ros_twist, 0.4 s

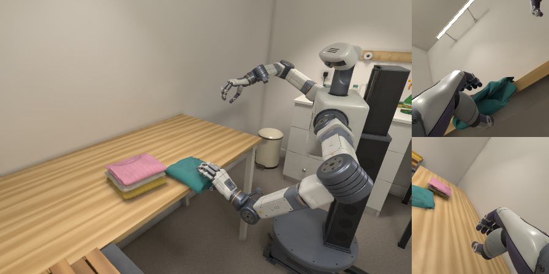R 548 14 987, 37 31 -88, 67 57 48, 27, tips 15 26 124, 21 67 125, 4 68 126, -12 68 122, -27 70 109. L 493 442 786, 91 -26 -31, -30 9 -95, 74, tips 15 -1 124, 21 -88 125, 4 -93 125, -12 -96 122, -28 -97 106. Base. Camera 207 1147 1315, 34 -84 -42, -92 -38 1

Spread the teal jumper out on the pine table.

right_twist: {linear: {x: 0.000, y: 0.000, z: 0.000}, angular: {x: 0.00, y: 0.00, z: 0.00}}
right_gripper: {position: 0.026}
right_thumb: {thumb_x: 0.000, thumb_y: 0.000, thumb_z: 0.000}
right_index: {index_x: 0.000, index_y: 0.000, index_z: 0.000}
right_middle: {middle_x: 0.000, middle_y: 0.000, middle_z: 0.000}
right_ring: {ring_x: 0.000, ring_y: 0.000, ring_z: 0.000}
right_little: {little_x: 0.000, little_y: 0.000, little_z: 0.000}
left_twist: {linear: {x: -0.004, y: 0.001, z: 0.002}, angular: {x: 0.00, y: 0.00, z: 0.00}}
left_gripper: {position: 0.059}
left_thumb: {thumb_x: 0.000, thumb_y: -0.014, thumb_z: 0.000}
left_index: {index_x: 0.000, index_y: 0.015, index_z: 0.000}
left_middle: {middle_x: 0.000, middle_y: 0.016, middle_z: 0.000}
left_ring: {ring_x: 0.000, ring_y: 0.013, ring_z: 0.000}
left_little: {little_x: 0.002, little_y: 0.036, little_z: 0.010}
cmd_vel: {linear: {x: 0.000, y: 0.000}, angular: {z: 0.000}}
